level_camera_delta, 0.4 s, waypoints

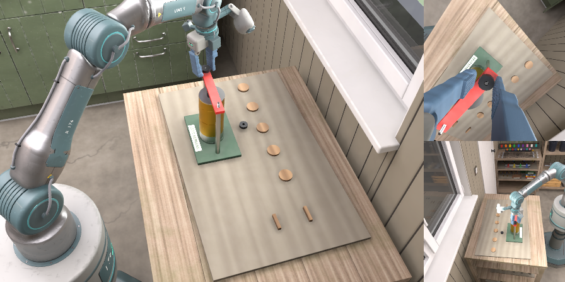R -7 926 1088, 6 100 5, 77 -8 63, 36. Base. Camera 1182, 0 77 64, 100 0 0

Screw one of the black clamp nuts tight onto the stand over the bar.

R486500507499393499500
